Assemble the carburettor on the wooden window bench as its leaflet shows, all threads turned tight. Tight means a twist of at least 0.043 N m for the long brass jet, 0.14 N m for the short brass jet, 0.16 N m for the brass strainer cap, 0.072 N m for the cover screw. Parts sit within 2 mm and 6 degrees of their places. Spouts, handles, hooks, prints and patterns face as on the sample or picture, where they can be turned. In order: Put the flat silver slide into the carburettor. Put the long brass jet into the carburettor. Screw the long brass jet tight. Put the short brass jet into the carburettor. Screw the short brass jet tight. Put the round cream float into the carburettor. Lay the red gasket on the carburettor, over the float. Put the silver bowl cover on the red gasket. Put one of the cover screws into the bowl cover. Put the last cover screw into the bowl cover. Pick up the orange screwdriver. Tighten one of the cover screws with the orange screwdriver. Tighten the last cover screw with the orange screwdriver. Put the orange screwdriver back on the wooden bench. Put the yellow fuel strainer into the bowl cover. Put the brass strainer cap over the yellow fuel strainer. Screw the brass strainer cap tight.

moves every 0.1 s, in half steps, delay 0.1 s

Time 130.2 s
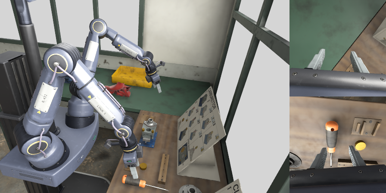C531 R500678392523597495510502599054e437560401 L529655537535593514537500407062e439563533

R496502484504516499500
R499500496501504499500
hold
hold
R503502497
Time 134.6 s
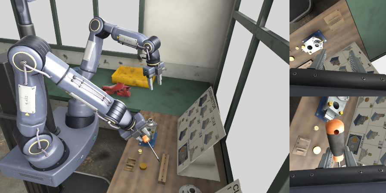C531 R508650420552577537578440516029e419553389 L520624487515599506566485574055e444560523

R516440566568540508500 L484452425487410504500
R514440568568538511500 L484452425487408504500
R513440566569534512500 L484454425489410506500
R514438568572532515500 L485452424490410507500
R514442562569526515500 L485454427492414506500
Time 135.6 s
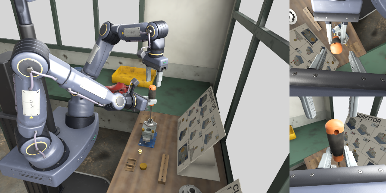C531 R516623452569531565569498428029e422554385 L514602452500600500433500575055e460562505

hold
hold
L497502500
L497506500
L496516499
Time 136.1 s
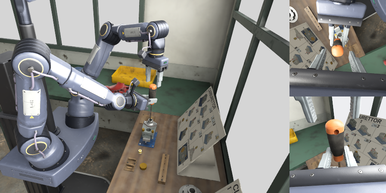C531 R516622452569530566569500428029e422554385 L514602451500600500431500573055e460562505

L497524497499500501500
L499532499
L497536500
L497538500
L497534500
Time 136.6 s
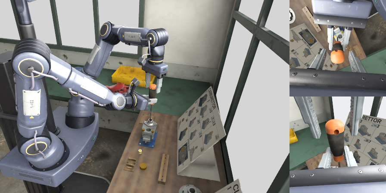C531 R516622452569530566569500428029e422554385 L514611451499600500431500573055e460562506

L497526500
L497516500
hold
L499502499
L499500499500500500460
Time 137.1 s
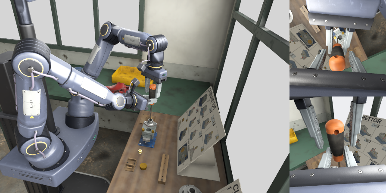C531 R516622452569530566569500428029e422554385 L514616451499600500431500573055e460562507

L497498500500500500460
L497498500500500500460
L497498500500500500460
L497498500500500500460
hold
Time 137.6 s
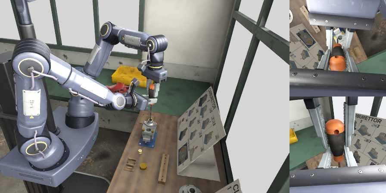C531 R516622452569530566569500428029e422554385 L514616451499600500431500573033e460562507

hold
hold
hold
hold
R497500500500500500525
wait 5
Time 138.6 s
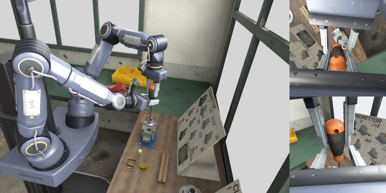C531 R516623452569530566569500428054e422554385 L514616451499600500431500573033e460562507

R493496496
R483492486
R467486470
R449476452
R436472442
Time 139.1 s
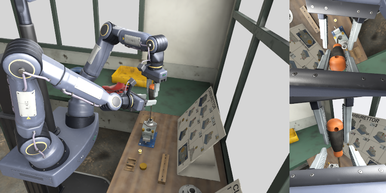C531 R511621448569530566569500428054e418554382 L514616451499600499431500573033e460562507

R432470438
R440474447
R459482465
R479492482500500500500
R490496493
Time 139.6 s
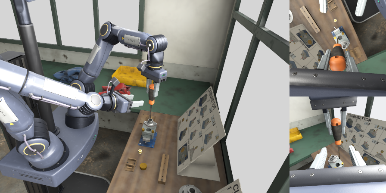C531 R497614435569530566569500427054e397555368 L514616451499600500431500573033e460562507

hold
hold
hold
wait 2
R499500504
hold
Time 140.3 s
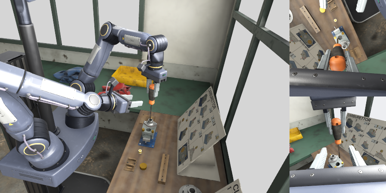C531 R497614434569530566569500427054e396556367 L514616451499600500431500573033e460562507

hold
R497498500
hold
L500500503500504500500
L503500508501512499500
L509500517500528497500
L513500527499548499500
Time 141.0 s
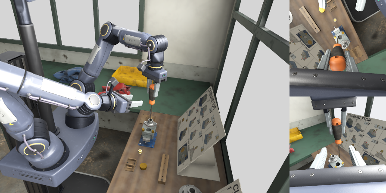C531 R497614435569530566569500427054e396555367 L514616451499600500434499575033e460562508

L517500537500566500500
L521500541500574500500e511512525
L523502542500580500500
L520506542500576500500
L516514535501564499500
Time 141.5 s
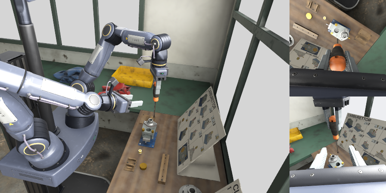C531 R497614435569530566569500427054e396555367 L520617460499600500487500599033e462564513

L511524525501548499500
L507532516500530500500
L503538508500514500500
L499534501
L497524500
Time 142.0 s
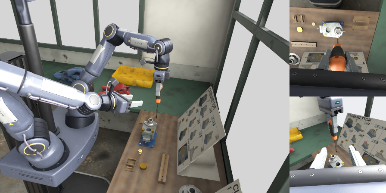C531 R497614435569530566569500427054e396555367 L523624467500600500525500597033e463566517

L497510500
L497502500
hold
hold
L499500499
L499504499
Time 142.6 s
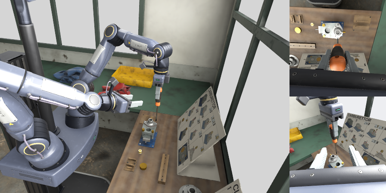C531 R497614435569530566569500427054e396555367 L523628467500600500525500597033e463566517

L499506499
L497506500
L497510500
L497512500
L499510501
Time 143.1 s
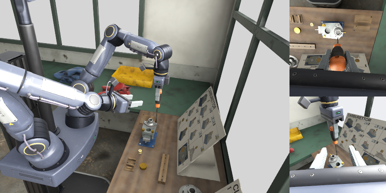C531 R497614435569530566569500427054e396555367 L523630466500600500525500597033e464567517

L499506501499508499500
L497504500499550501500
L500504500500594500500
L500504500499614501500
L500502503499618501500
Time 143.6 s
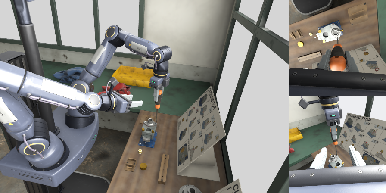C531 R497614435569530566569500427054e396555367 L523631467500600501565499576033e465568519

L499502501499620501500
L500502500499622501500
L500502500500622500500
L500502500500622500500
L500502500499620501500
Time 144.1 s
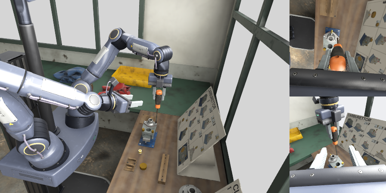C531 R497614435569530566569500427054e396555367 L524631467501600500597500477033e469572523

L500502500499622501500
L499502499500620500500
L500502497500622500500
L500502497500620500500
L500502497500620500500
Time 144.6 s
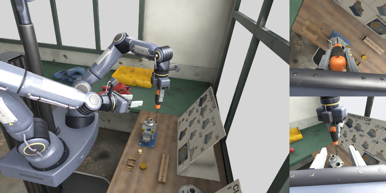C531 R497614435569530566569500427054e396555367 L524631466500600500522500402033e474578526

L499502499500620500500
L499502499500612500500
L499502499500572500500
L500502500500526500500
hold
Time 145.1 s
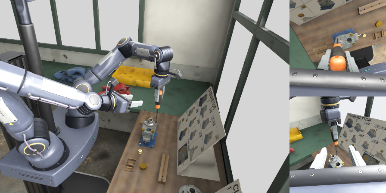C531 R497614435569530566569500427054e396555367 L524631466500600500441500420033e479585528

hold
L499494501
L499488501499492499500
L499488501499450499500
L496492501500406500500
L496496501500384500500
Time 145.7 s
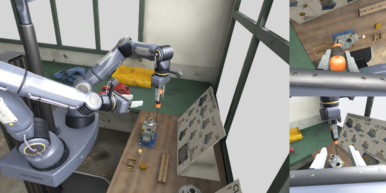C531 R497614435569530566569500427054e396555367 L524630466500600500452500412033e478584528

L497498503500378500500e484478490
L499498501500378500500
L497498503500378500500
L496498501500378500500
L494498500500378500500
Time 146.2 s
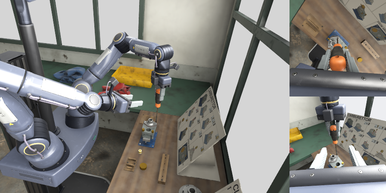C531 R497614435569530566569500427054e396555367 L524630467500600500556500417033e473577525

L496498501500378500500
L496498501500380500500
L496498499500380497500
L496498499501380499500
L496496499500376500500
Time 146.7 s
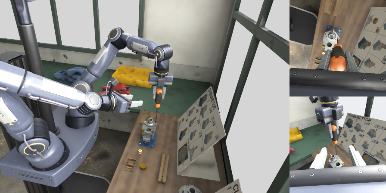C531 R497614435569530566569500427054e396555367 L523630467500600500599500513033e468571522

L496498499499380499500
L497498497499378499500
L497498497500378500500
L497498497500380500500
L497498497500380500500
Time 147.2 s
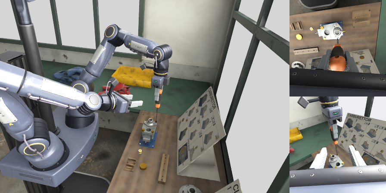C531 R497614435569530566569500427054e396555367 L523630466500600500531500595033e464567518

L499498499500380500500
L500498497500378500500
L501498499500378500500
L500498500500388500500
L500506500500430500500
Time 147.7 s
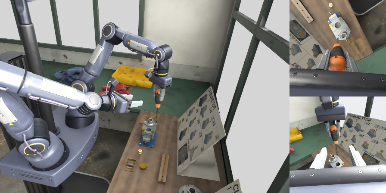C531 R497614435569530566569500427054e396555367 L523630466500600500428500569033e461564513

L497512500500484500500
L497510500500546500500
L496508501500594500500
L496508501500618500500
L496508501500622500500
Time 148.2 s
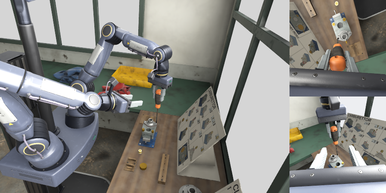C531 R497614435569530566569500427054e396555367 L523630466500600500430500571033e461564513

L496508504501622501500
L496508504501622501500
L496508504500622503500
L497508506500624503500
L499508504501624501500e520522523
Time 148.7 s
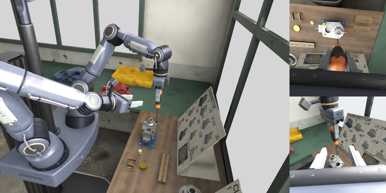C531 R497614435569530566569500427054e396555367 L523630466501600500532500595033e464567517

L497508503501626501500
L499508504501626501500
L499508504501624501500
L499508504501622501500
L499508504501624501500
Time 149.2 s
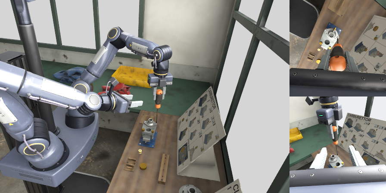C531 R497614435569530566569500427054e396555367 L524630466501600499599499513033e468571522

L500508503503624503500
L500508503504622501500
L500508503503624500500
L500508503503624500500
L500508503503624500500
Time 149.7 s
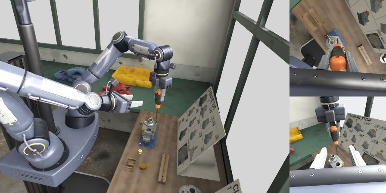C531 R497614435569530566569500427054e396555367 L524630466500600499555499417033e473577526

L499508501503624500500
L499508501501626499500
L499508501501616499500
L499508501500574500500
L500508503500530500500
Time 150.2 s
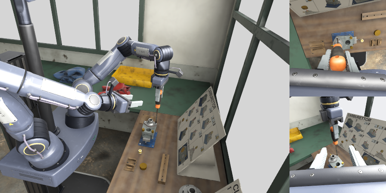C531 R497614435569530566569500427054e396555367 L524630466500600500451500413033e478584528

hold
hold
L499500501
L499494501501492499500
L500492503501452499500
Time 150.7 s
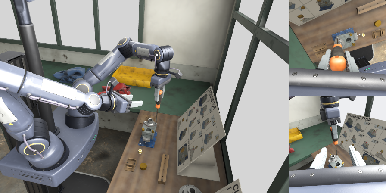C531 R497614435569530566569500427054e396555367 L524630466500600499441499419033e479585528

L497492503500408500500
L497496503500384500500
L497498503500380500500
L496498501500380500500
L496498501500380500500
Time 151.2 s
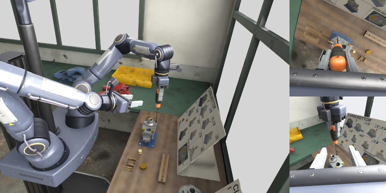C531 R497614435569530566569500427054e396555367 L524630467500600500526500404033e475579526

L496498501500380500500
L496498501500380500500
L496498501499382499500
L494498500501378499500
L496498499501380499500
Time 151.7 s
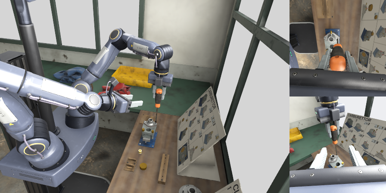C531 R497614435569530566569500427054e396555367 L524630467500600500598500480033e469573523

L496498499500378500500
L496498499499378499500
L496498499499376499500
L497496497500380500500
L497498497500380500500
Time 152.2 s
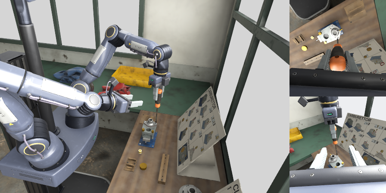C531 R497614435569530566569500427054e396555367 L523630467500600500560500580033e465568519

L499498499500380500500
L499498499500378500500
L500498497500380500500
L500498497500380500500
L499498499500380500500
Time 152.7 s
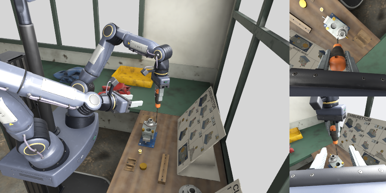C531 R497614435569530566569500427054e396555367 L523630466500600500455500589033e462565515

L499498499500388500500
L500498500500428500500
L500498500500476500500
hold
hold
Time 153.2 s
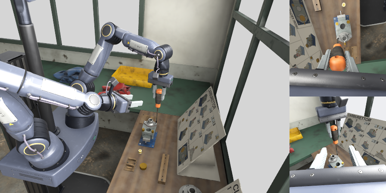C531 R497614435569530566569500427054e396555367 L524630465500600500410500544033e461563512

L497506500501500499500
L497514500501508499500
L497510503500550500500
L499506501499594501500
L496504501500616500500
L496504501499620499500
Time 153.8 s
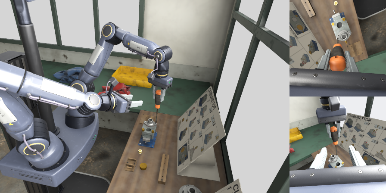C531 R497614435569530566569500427054e396555367 L523631466500600501430499572033e462564513

L497504503497622500500
L499504501499624501500e516518521
L499504501500622500500
L499502501500620500500
L499502501499622501500
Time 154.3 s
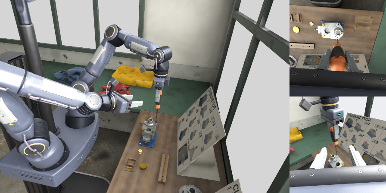C531 R497614435569530566569500427054e396556367 L523631466500600501534499594033e464567518

L500502503499624501500
L500502503499622501500
L499502501500622500500
L500502500500622500500
L500502500499620501500
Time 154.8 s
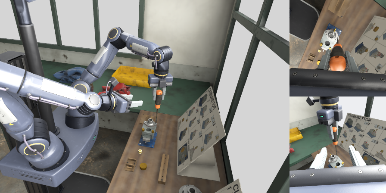C531 R497614435569530566569500427054e396556367 L523631467500600501599500511033e468571522

L501502501499622501500
L501502499499624501500
L500502497500622500500
L500502497500624500500
L499502499500622500500
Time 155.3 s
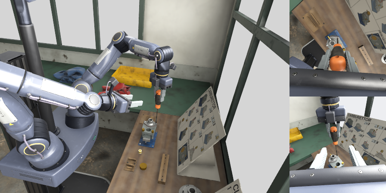C531 R497614435569530566569500427054e396556367 L524631467500600501554501416033e473577525

L499502499499622501500
L499502499500622500500
L499502499500612500500
L499502499500570500500
L500502500499528499500
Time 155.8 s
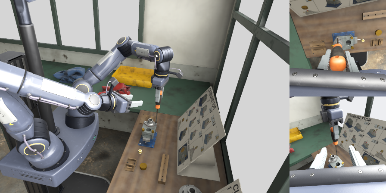C531 R497614435569530566569500427054e396556367 L524631466500600501451501413033e478584528

L499502501499506499500
hold
L499500499
L499494499
L500488500500492500500
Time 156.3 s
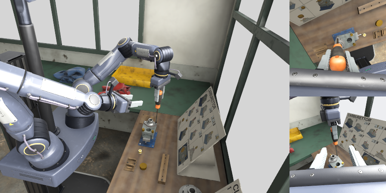C531 R497614435569530566569500427054e396556367 L524631466500600500440500420033e479585528

L499486501499450499500
L497494503500406500500
L497498503500384500500
L499498501500378500500
L496496501500380500500
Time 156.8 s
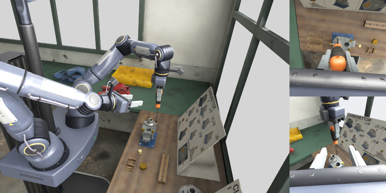C531 R497614435569530566569500427054e396556367 L524630466500600500494500400033e476581527

L496498501500378500500
L496498501499380499500
L496498501500380500500
L496498501500380500500
L496498501501380499500
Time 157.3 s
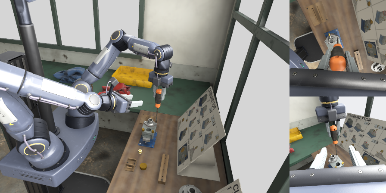C531 R497614435569530566569500427054e396556367 L524630467500600500587500450033e470574524

L494498500501378499500
L496498499499382499500
L497498497499380499500
L496498499500378500500
L497496497500380500500
